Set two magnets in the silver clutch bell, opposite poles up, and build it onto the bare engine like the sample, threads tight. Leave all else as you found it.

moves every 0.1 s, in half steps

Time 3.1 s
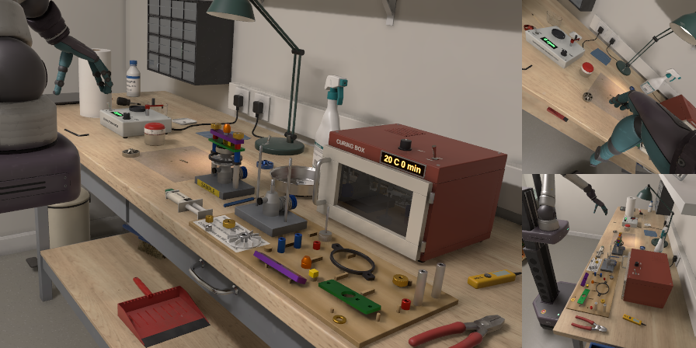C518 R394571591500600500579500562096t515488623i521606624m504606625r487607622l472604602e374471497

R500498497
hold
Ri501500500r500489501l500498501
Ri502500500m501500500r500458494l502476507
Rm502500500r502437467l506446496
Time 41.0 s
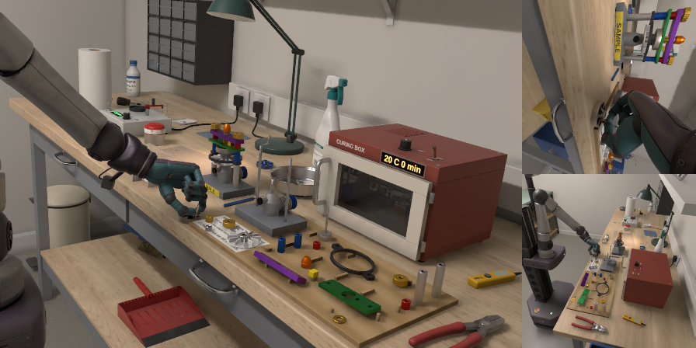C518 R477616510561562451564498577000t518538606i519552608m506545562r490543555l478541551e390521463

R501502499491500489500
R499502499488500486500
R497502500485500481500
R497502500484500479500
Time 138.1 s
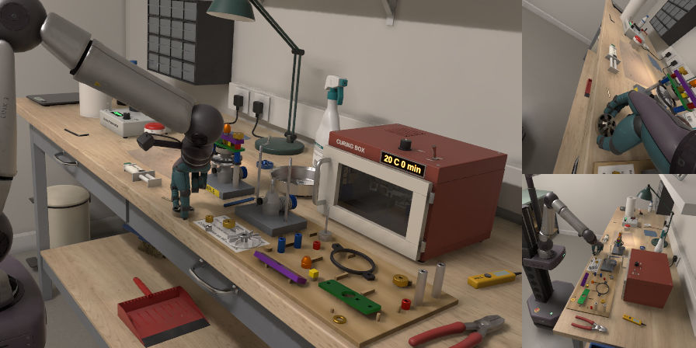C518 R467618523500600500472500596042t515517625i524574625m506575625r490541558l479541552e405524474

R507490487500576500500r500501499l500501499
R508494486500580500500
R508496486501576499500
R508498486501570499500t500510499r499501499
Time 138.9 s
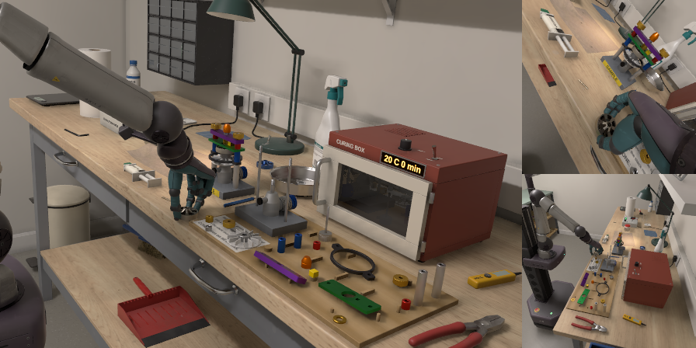C518 R470617519499600499547501589042t515517625i524574625m506575625r490542556l478542551e395520456

R505498491501542499500
R504500493501540499500
R504500493501538499500
R504498496500536500500
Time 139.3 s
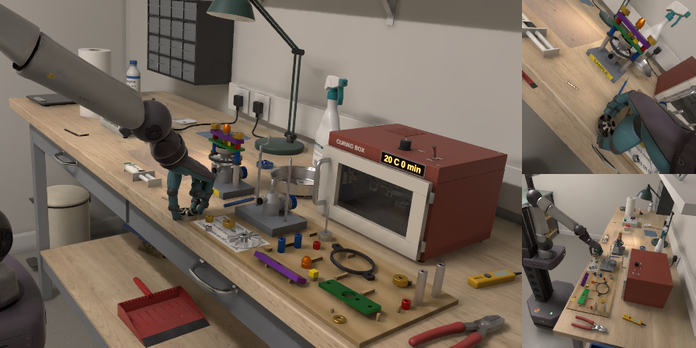C518 R471617518500600500565500576042t515517625i524574625m506575625r490542556l478542551e393520452

R504500493500536500500
R504498493500534500500
R504498493501532499500
R505498494501530499500
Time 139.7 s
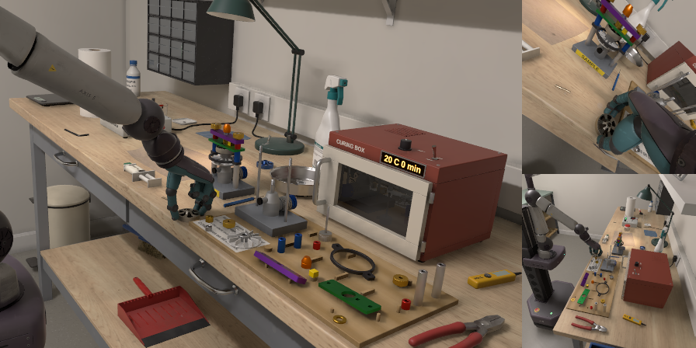C518 R471617517500600500578500563042t515517625i524574625m506575625r490542556l478542551e393520450

R505500494500528500500
R505502491500526500500
R505502491
R507504490500510500500t501507499i499497500m500497499
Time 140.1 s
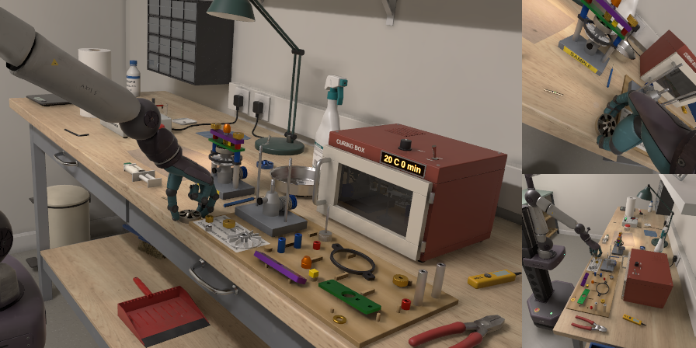C518 R472617516500600500585500553042t515517625i524574625m506575625r490542556l478542551e393520449

Rt500502500i500499500m500499500
Rt500499500i500501500m500501500
Rt500497500i500503500m500503500
Rt500495500i500505500m500505500
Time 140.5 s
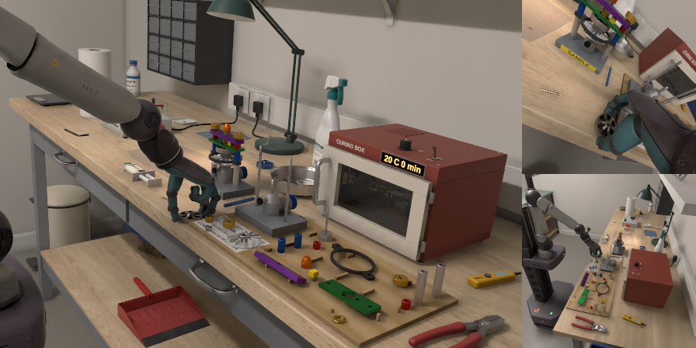C518 R472618516500600500585500552047t515515625i524576625m506578625r490542556l478542551e393520450

Rt500494500i500507500m500506500r500500503l500499502
Rt500497500i500505500r500499504l501498505
Rm500503500r500498507l500499504
Rm500502500
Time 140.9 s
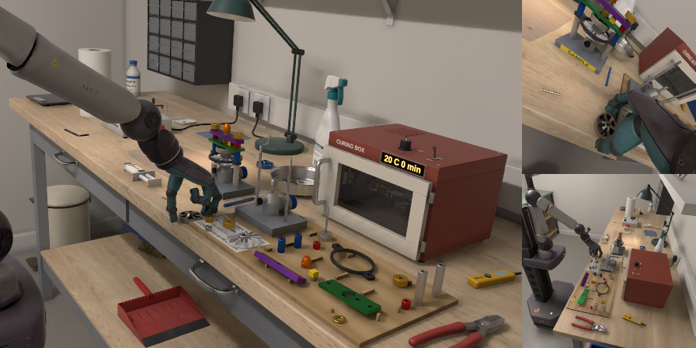C518 R473618516500600500585500552057t515511625i524582625m506583625r490540562l478540556e393520450

Rm500502500r500499505l500500502
Rr500500502
Rr500500502l501500502
hold
Rl501500501
hold
R499496499m500500501l500499501
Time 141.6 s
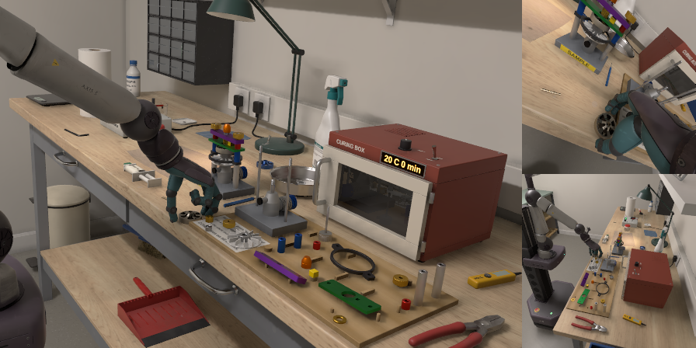C518 R473618516500600500585500552057t515511625i524582625m506584625r490540566l479540558e393520450

R500480497
R500462497m500499500
R500450497
R499450499
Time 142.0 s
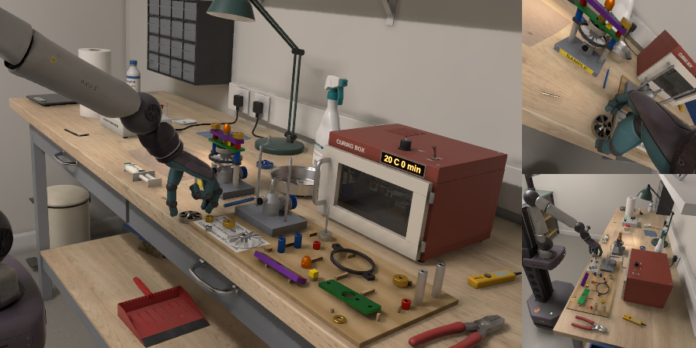C518 R473613516500600500585500552057t515511625i524582625m506583625r490540566l478539559e392520447

R499466499m500499500
R499480499
hold
hold
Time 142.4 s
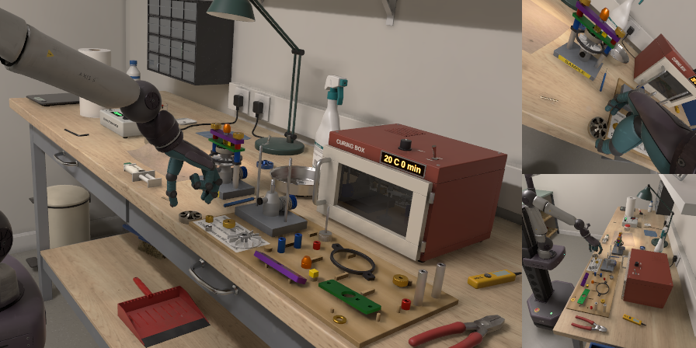C518 R472609515500600500585500552056t515511625i524582625m506582625r490540566l478539559e392520444

hold
hold
Rt500498500i499504501m500495498
Rt499491500i496512501m499482489
Rt500483500i494518500m499469472
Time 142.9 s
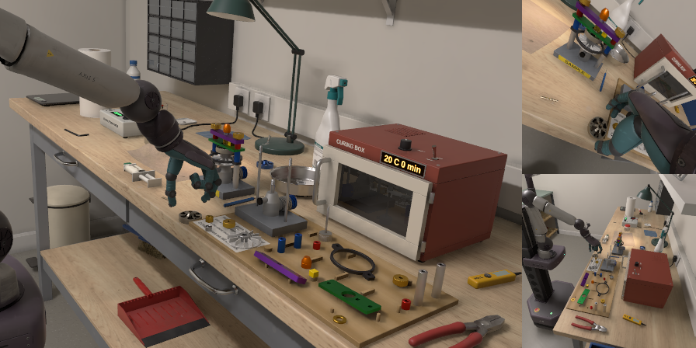C518 R472609515500600500585500552060t515505625i521591627m505568618r490540566l478539559e392520444

Rt500481498i493518497m500469461
Rt500487498m503482464
Rt500493498
Ri499503499
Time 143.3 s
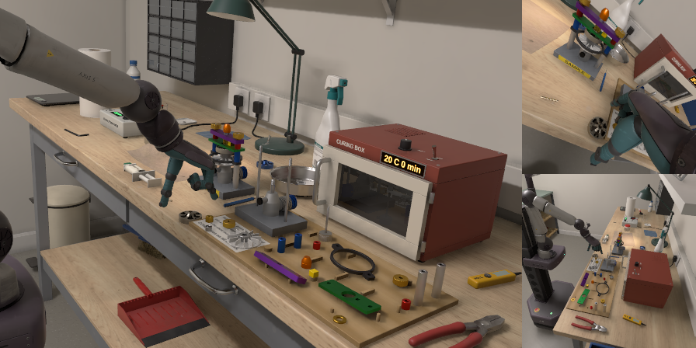C518 R472609515500600500585500552070t515488623i516603625m507543576r490540566l478539559e392520444

Rm500500497
hold
hold
hold
R492502512504494504500t500514502i500492502
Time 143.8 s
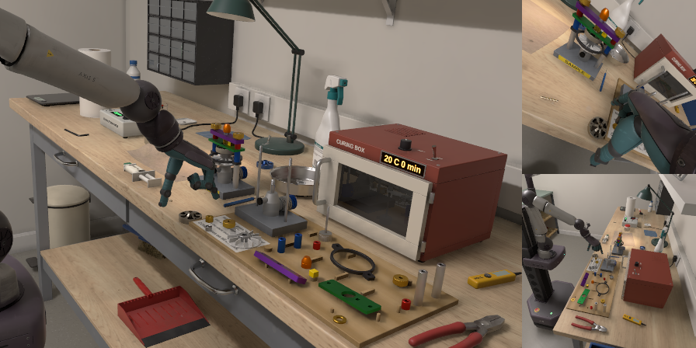C518 R472609516500600500585500552071t515488623i515605624m507543575r490540566l478539559e392520444

R481506526510488510500t500517500i500489502
R467512543518480516500t500515497i500487500
R458516557523474522500t500510490i500489494
R451518567529470525500t501511484i500490488
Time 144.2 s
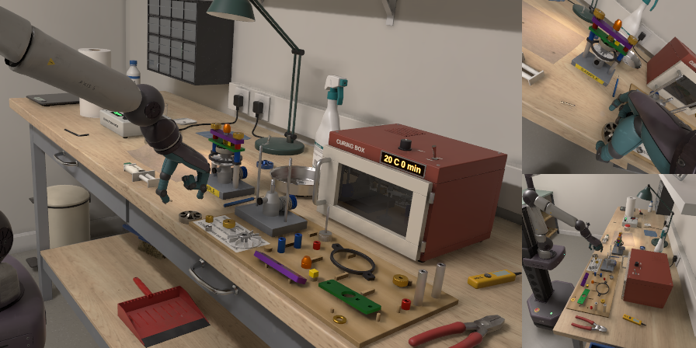C518 R467611523490599508579503561041t515509617i515586622m507543575r490540566l478539559e392520446

R449518572531468526500t501510487i501489484
R447518574533466526500t501513492i501490488
R450516574532468524500t501511497i501490494e507504583
R460512564528472520500t501512499i501490499
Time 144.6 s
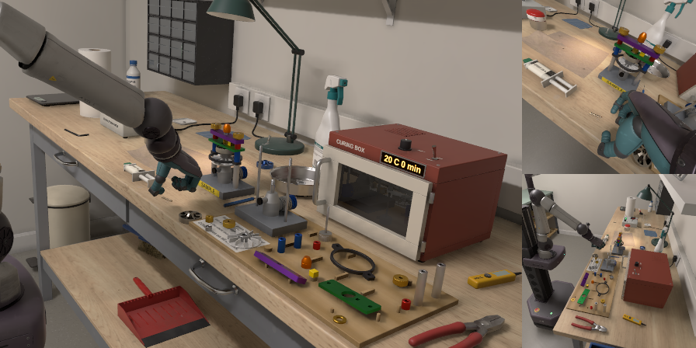C518 R458615535473594520566503575019t517524607i517573608m507543574r490540566l478539559e394520456

R468506549522478515500i501488500
R481502529516488509500i500495500
R491500513i501495500
Rt500496500i501498500
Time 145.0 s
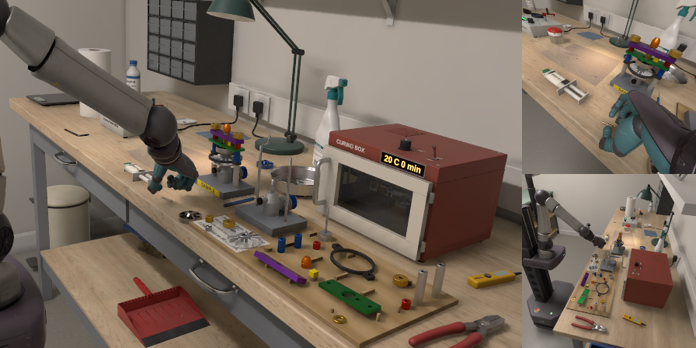C518 R454615540467591525561500579009t517530607i518564608m507543574r490540566l478539559e395521464

Rt500497499i501495498m500500498r500501498l501500499
Rt500502500i500498500m499500500r500501500l501500501
hold
Rt500504500m500500501r500500501l500500501
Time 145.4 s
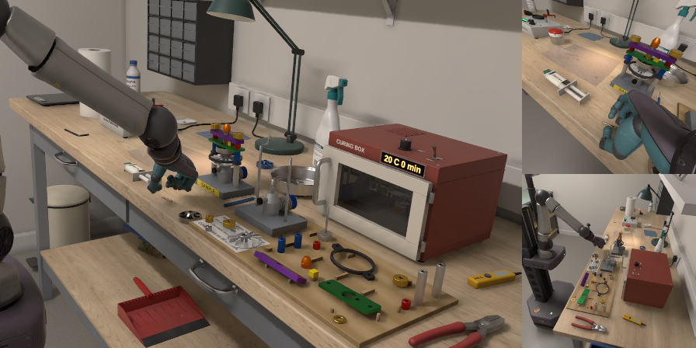C518 R454615540467591526561500579007t517531607i518561608m506543574r490541566l479539560e395521464

Rt500501499i500498499r500500499
Rt500501500i499500500r500499500
Ri500501500
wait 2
R502510504500502500500
R506522511500504500500
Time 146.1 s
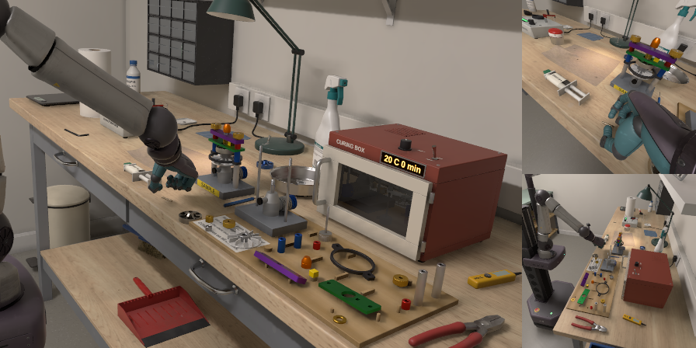C518 R454615540467591526561500579006t517532607i518562608m506543574r490540566l479539560e395521465

R507530512
R506532511500504500500
R503528506
R501522501
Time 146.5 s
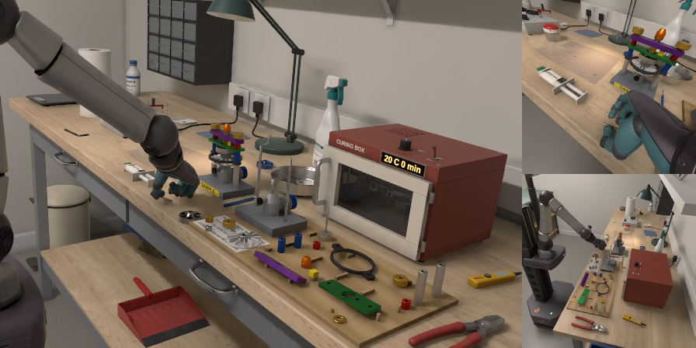C518 R455620543467591527563500578006t517532607i518562608m506543574r490540566l479539560e396522470

R501514499
hold
hold
Rt500505500i500495500
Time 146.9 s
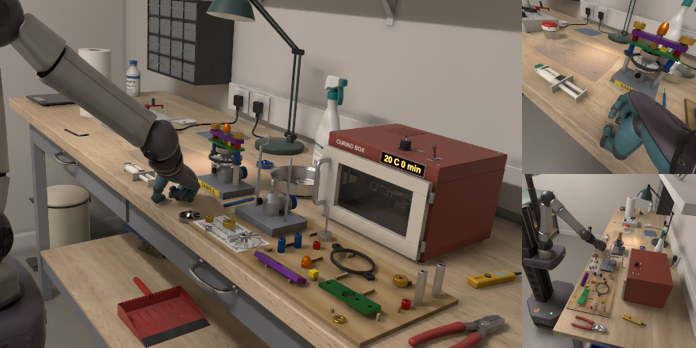C518 R455622543467591527563500578006t517532607i518562608m506543574r490540566l479539560e397523472

hold
Ri500495500
Ri501495500
Ri501495500
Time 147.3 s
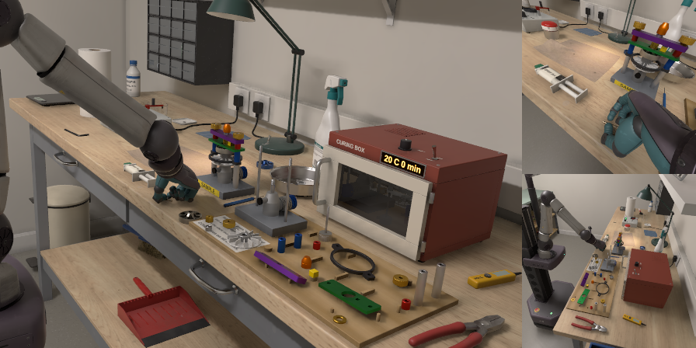C518 R455622543467591527563500578000t517537607i518557608m506543574r490540566l479539560e397523472

Rt500501500i501495500
Rt500502500
Rt500504500
Rt500500499i500498499
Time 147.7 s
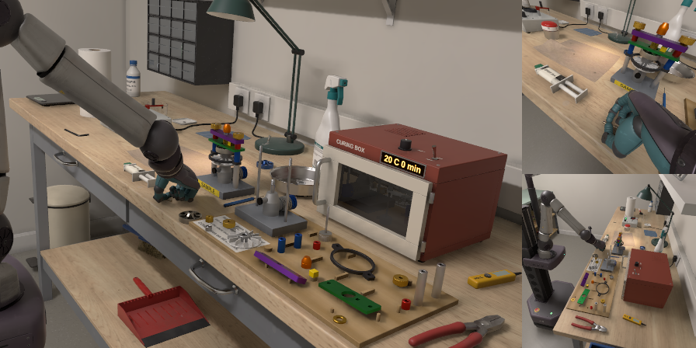C518 R456622543467591527563500578000t517538607i519552609m506543574r490540566l479539560e397523472

Rt500502498i500496497m500500498r500501498l500500498
R499500499t501504497i501494496m500500497r500500497l501500497
Rt501503498i501497498m500500497r500500497
Rt500502499m500500497r500500497l501501497
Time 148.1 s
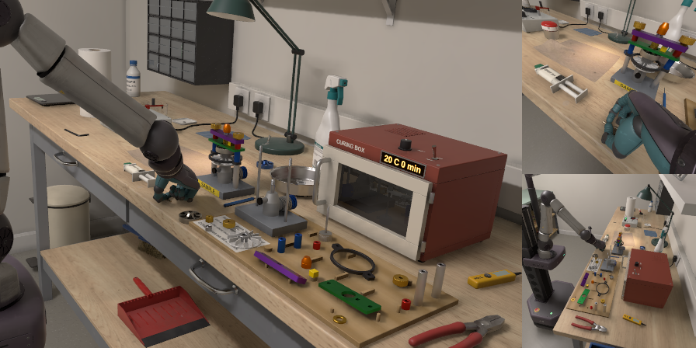C518 R455622543467591527563500578000t518537606i519552608m506543571r490540564l479539557e397523472

Ri500498499m500500497r500500497
Rm500500497r500501498
hold
hold
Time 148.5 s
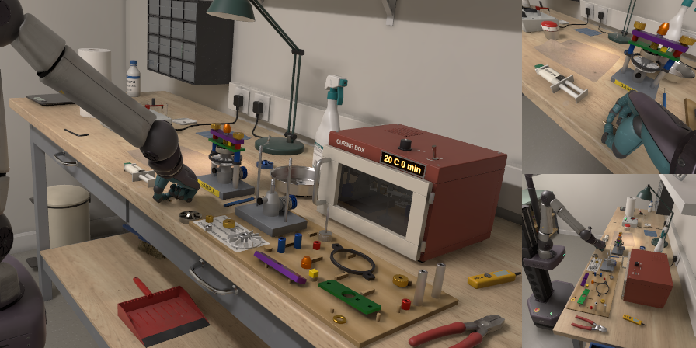C518 R455622543467591527563500578000t517537606i519552608m507544568r490540561l479540555e397523472

hold
R501488496
R501480493499500499500
R504476490494500492500
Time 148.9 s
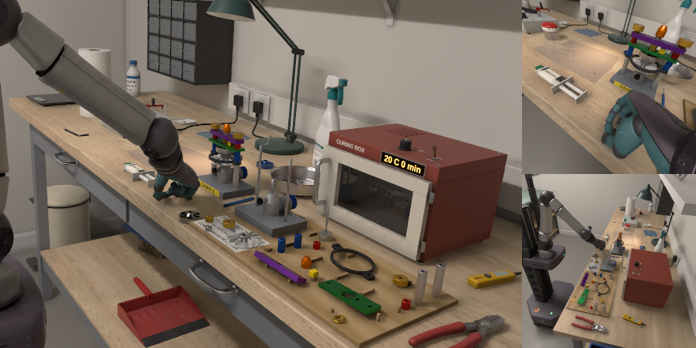C518 R456621542467591526563500578000t517537606i519552608m507543568r490541561l479540555e397522471

R507480484485500483500
R511482480479500475500
R513484474473500467500
R516484471471500464500
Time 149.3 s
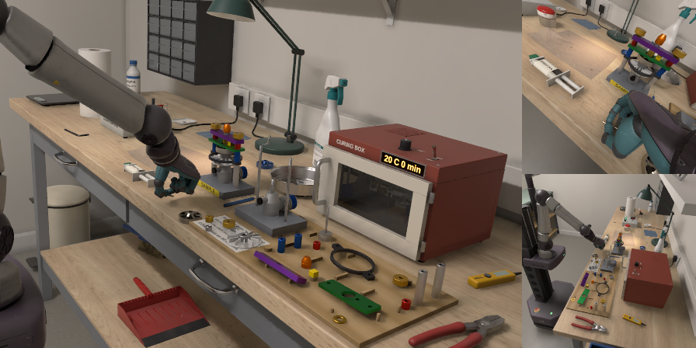C518 R458618539480597515563501578000t517537606i519552608m507543568r490541561l479540555e394521465

R517484470469500460500
R519486468468500459500
R519486468466500457500
R520486467465500456500
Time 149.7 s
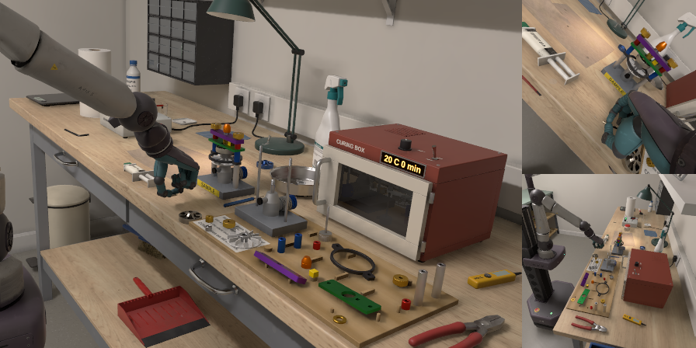C518 R461617533502600497563501578000t517537606i519552608m507543568r490541561l479540555e392520458

R523486467465500453500e487500485
R524486462462500450500e484500493
R526486461459500448500e484502502
R527486460454500443500t501503499i501497498r500501498l500500499e481502515
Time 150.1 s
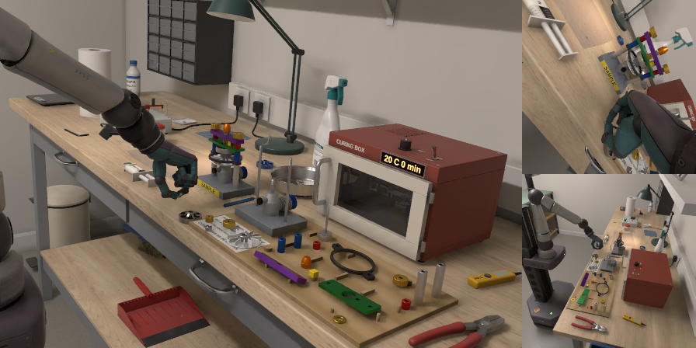C518 R466615527527593476563501577000t517537606i519552608m507543568r490541561l479540555e390520455

R530486457453500439500t500504498i501496497m500501498l500501498e464506535
R528488461457500443500r500501498e447510554
R522492468462498450500t500505497m500500497r500501498l500501498e434514567
R515500475473498464500t500504498m500500498r500501498e437518567
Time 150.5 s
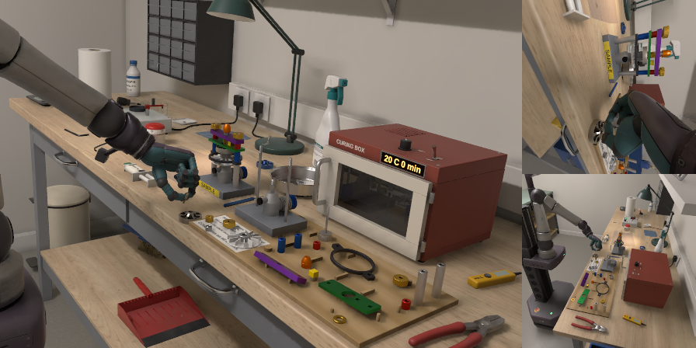C518 R471613520552574457563500577000t517538606i519552608m507544565r490542558l478541552e383521462

R509512484484500479500t500502499i500497499m500500499
R505516489i500498499m500500502r500500501l500499501
Rr500499502l500499502
Rm500500502
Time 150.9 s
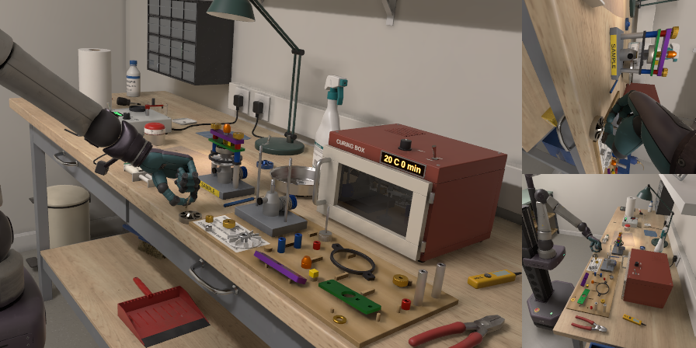C518 R472614519557568453563500577000t517537607i519552608m507544566r490542559l478540554e377524470

R501502496
hold
hold
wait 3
R499502499494498497500
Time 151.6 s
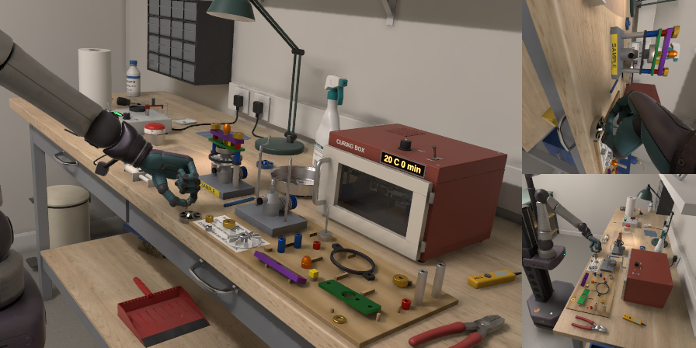C518 R472615518557568453563500577000t517537607i519552608m507544567r490541559l478540554e377524470

R497506500487498493500
R496508502483496492500
R497510503481498491500
R499508501487498493500
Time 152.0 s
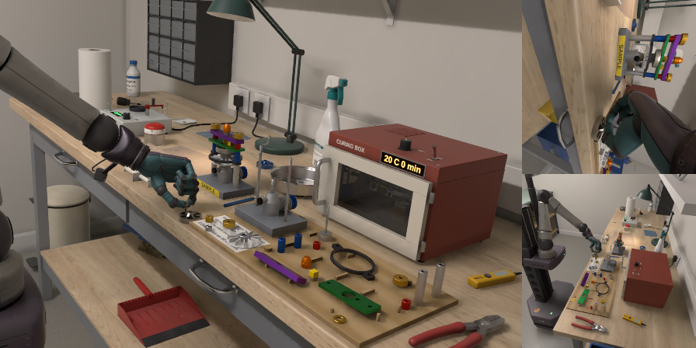C518 R471616519560561449562504578000t517537607i519552608m507544567r490541559l478540554e374526475

R500504500
hold
hold
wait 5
R500500497500500497500
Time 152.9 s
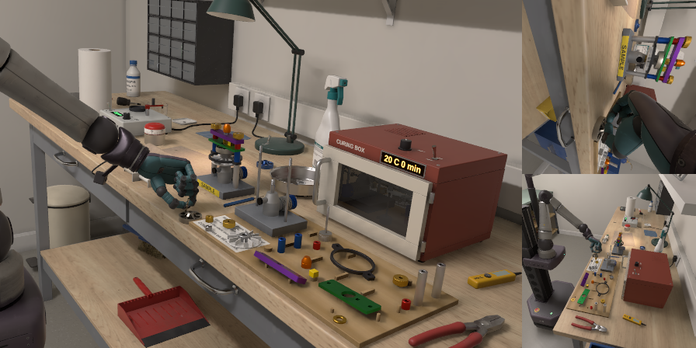C518 R471616519561559447562505578000t517537607i519552608m507544567r490541559l478540554e372527477

R500502497497500494500
hold
R500502497496500493500
R500502497493500490500
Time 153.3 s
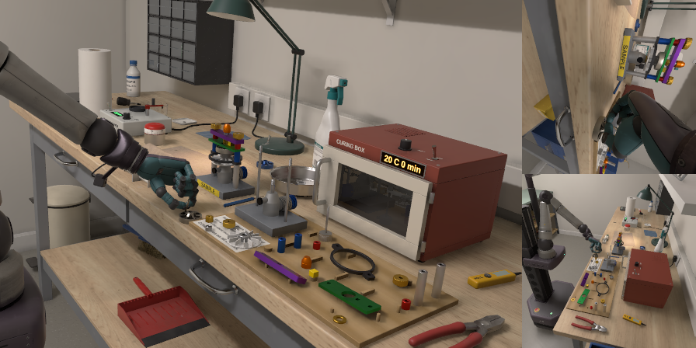C518 R472616519563557447562505578000t517537606i519552608m507544567r490541559l478540554e370528479

R499502499488500486500
R497502500485500483500
R497502500484500479500
R497502500484500479500
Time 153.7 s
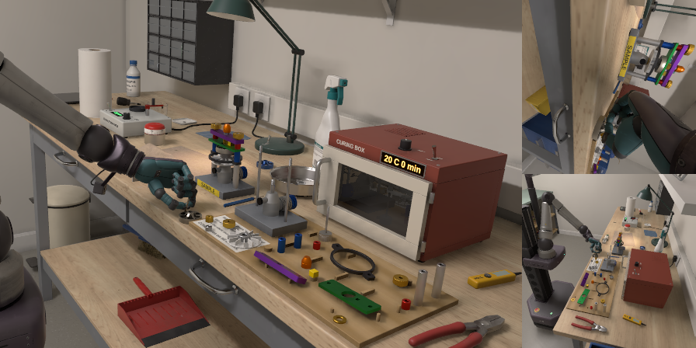C518 R471616519567547443563505578000t517538606i519552608m507544567r490541559l478540554e365532486

R497502500484500479500
R497502500485500483500
R497502500488500486500
hold
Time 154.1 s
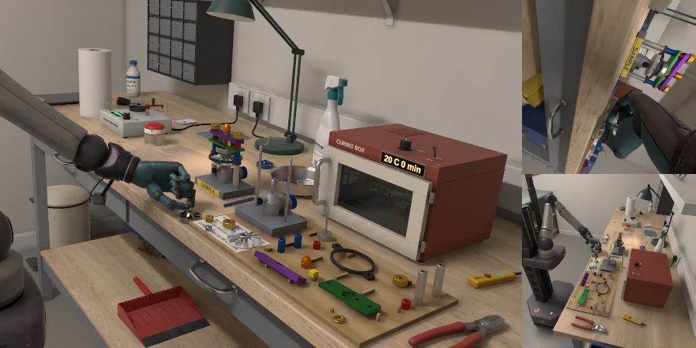C518 R471616519571535439563505577000t517538606i519552608m507544567r490541559l478540554e359538492

hold
hold
hold
hold
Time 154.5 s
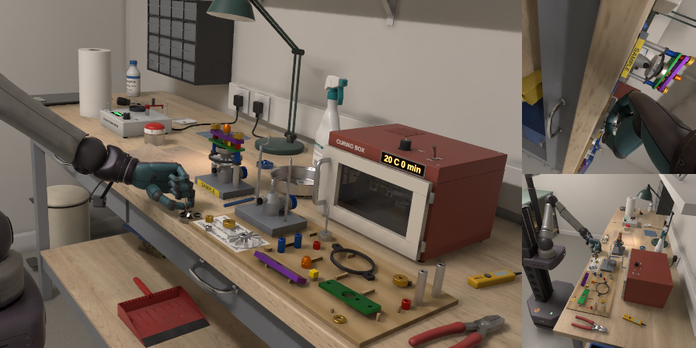C518 R471616519572533439563505577000t517538606i519552608m507544567r490541559l478540554e358539493

hold
hold
hold
hold
R501498496507500507500
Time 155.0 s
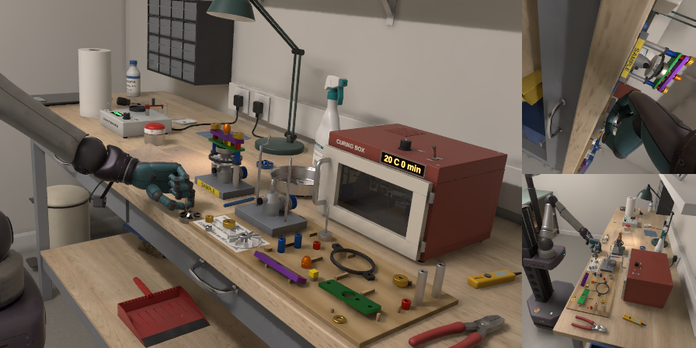C518 R471616519572533439563505577000t517538606i519552608m507544567r490541559l478540554e358539493

R503498494512500514500
R504498496515500519500
R504498496515500519500
R504498496
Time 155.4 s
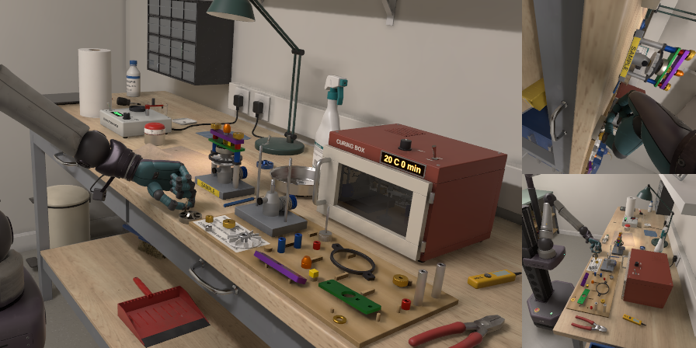C518 R471616519569543441563505578000t517538606i519552608m507544567r490541559l478540554e363534488

hold
R501500496
hold
hold
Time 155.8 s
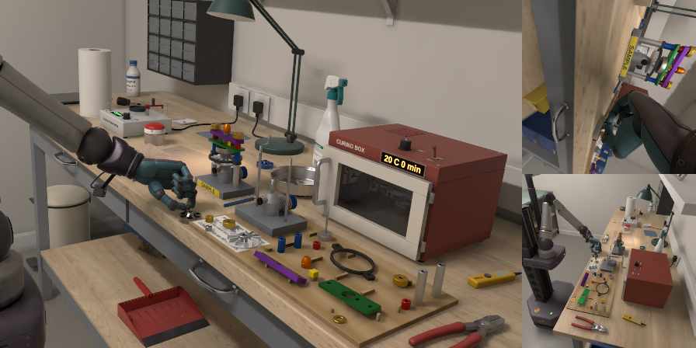C518 R471617519567547443563505578000t517538606i519552608m507544567r490541559l478540554e364533486

hold
hold
hold
hold
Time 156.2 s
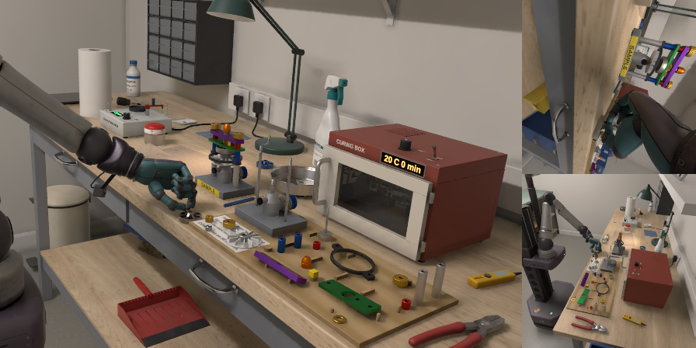C518 R471617519567547443563505578000t517538606i519552608m507544567r490541559l478540554e364533486

hold
hold
R501500499494498492500
R499500499490498485500
R497502500484498479500
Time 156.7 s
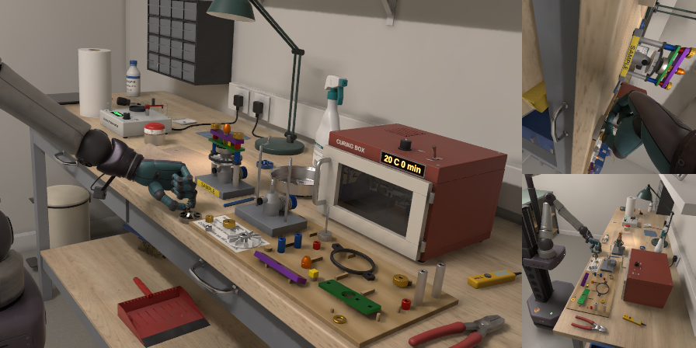C518 R472617519569543442563505578000t517538606i519552608m507544567r490541559l478540554e362535488

R497502500482500478500
R497502500482500478500
R499502501485500481500
R499502499488500486500
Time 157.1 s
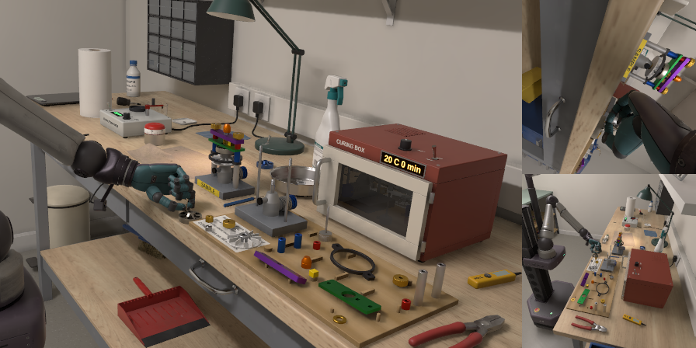C518 R471616519573529438563505577000t517538606i519552608m507544567r490541559l478540554e356542496

hold
hold
hold
hold
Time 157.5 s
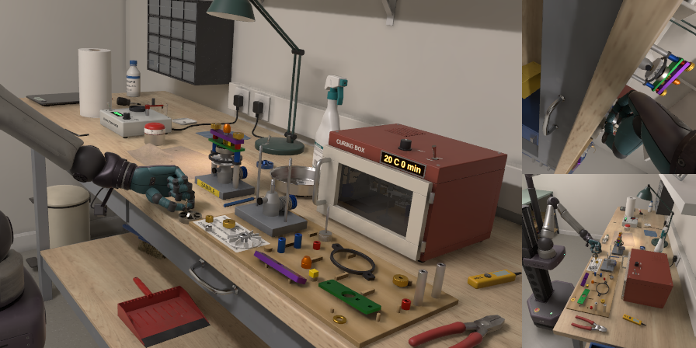C518 R471617519574525438563505577000t517538606i519552608m507544567r490541559l478540554e354545498

hold
hold
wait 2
R501498499504500504500
R503498497507500507500
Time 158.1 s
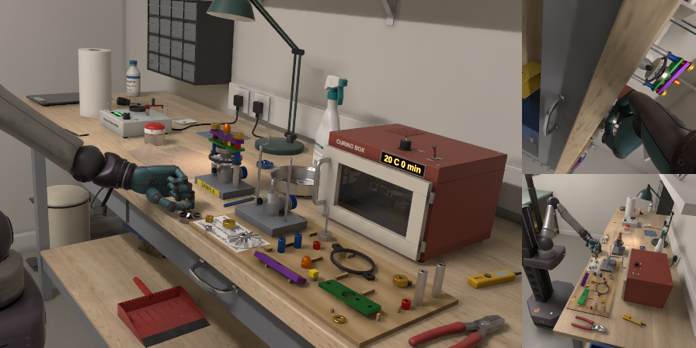C518 R471617519574525438563505577000t517538606i519552608m507544567r490541559l478540554e354544497

R503498497509500511500
R501498496509500511500
R501498496509500511500
R503498494509500511500
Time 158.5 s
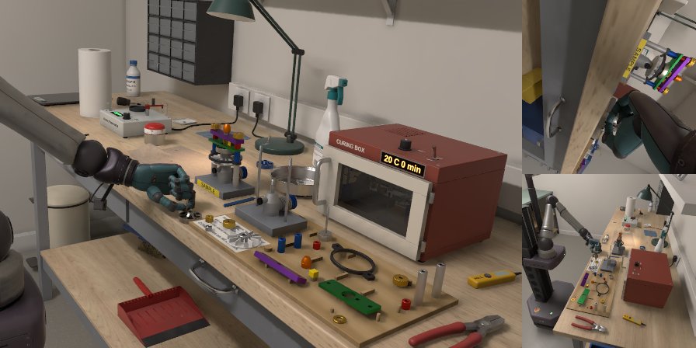C518 R471617519572532439563505578000t517538606i519552608m507544567r490541559l478540554e357540494

R503498494507500510500
R503500494507500507500
R503500494
R503500494503500503500
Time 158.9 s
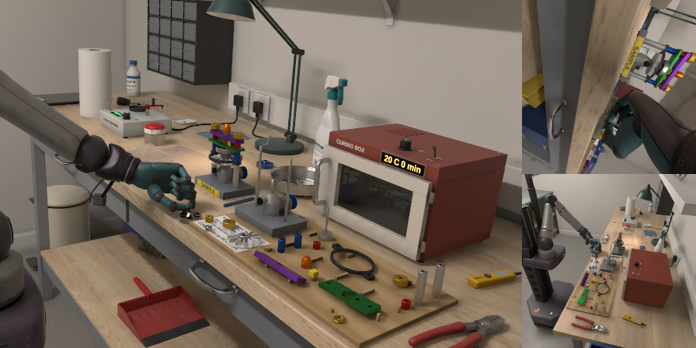C518 R472617518571538440563505578000t517538606i519552608m507544567r490541559l478540554e359538492

R504498496503500503500
R505498494
R505496494503500503500
R503494494503500503500
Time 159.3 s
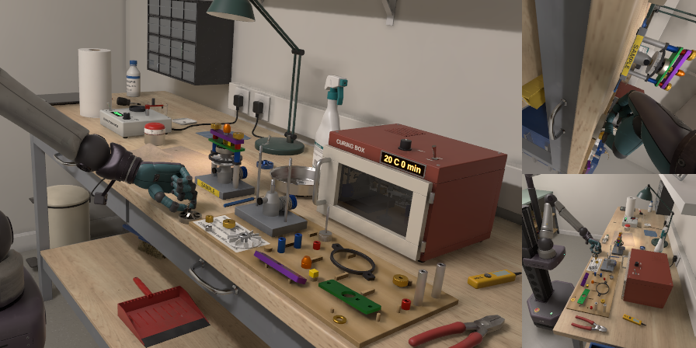C518 R472617518570539441563505578000t517538606i519552608m507544567r490541559l478540554e360537491

R504490496504500507500
R504486498509500511500
R506484503516500521500
R507482507525500529500
